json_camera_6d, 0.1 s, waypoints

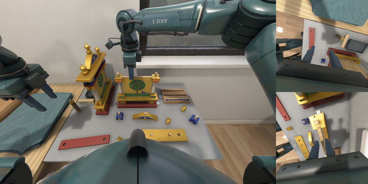R -32 -81 447, 0 70 72, 0 -72 70, 20. L -328 35 332, 0 70 71, -1 -71 70, 48. Base. Head 0 46. Camera 492, 0 -70 -72
{"right": {"position": [-0.032, -0.081, 0.447], "rotation": [-1.000, 0.001, -0.006, -0.004, -0.717, 0.697], "gripper": 0.020}, "left": {"position": [-0.328, 0.035, 0.332], "rotation": [-1.000, 0.012, -0.008, -0.014, -0.714, 0.700], "gripper": 0.048}, "base": [0.000, 0.000, 0.000], "head": [-0.001, 0.798]}

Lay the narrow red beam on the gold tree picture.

{"right": {"position": [-0.033, -0.084, 0.417], "rotation": [-1.000, 0.005, -0.008, -0.009, -0.717, 0.697], "gripper": 0.058}, "left": {"position": [-0.328, 0.034, 0.332], "rotation": [-1.000, 0.012, -0.008, -0.014, -0.713, 0.701], "gripper": 0.048}, "base": [0.000, 0.000, 0.000], "head": [-0.006, 0.797]}
